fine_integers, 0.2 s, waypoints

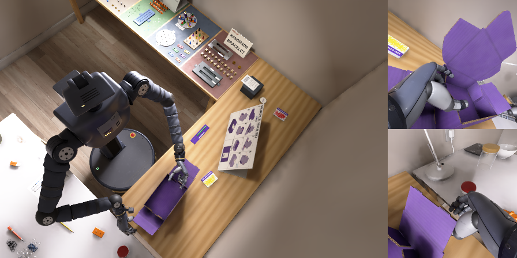R 497 -269 57, 47 32 -82, 44 -89 -10, 32, tips 14 23 124, 21 70 125, 4 70 125, -12 71 122, -28 73 109. L 507 56 66, 14 -98 -14, -99 -14 -1, 45, tips 27 -6 125, 20 -88 126, 6 -43 72, -10 -41 64, -21 -39 58. Base. Camera 630 -170 1683, -16 33 -93, 75 65 10
49733,-26899,5677,-27364,-5961,-8175,3199,1428,2313,12399,2082,6983,12493,408,7041,12492,-1245,7094,12164,-2759,7295,10915,50736,5627,6638,14152,-12410,12479,4484,2697,-569,12502,1999,-8775,12629,602,-4330,7247,-951,-4071,6443,-2090,-3948,5849,0,0,0

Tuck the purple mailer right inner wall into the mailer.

49851,-25030,7691,-26393,-4385,-7888,3213,1457,2297,12405,2079,7033,12485,405,7019,12467,-1248,7092,12167,-2753,7283,10914,50656,5977,5138,14304,-12256,12356,4911,1522,-315,12444,1500,-9103,12538,600,-4335,7285,-956,-4075,6374,-2063,-3951,5865,2,0,-1
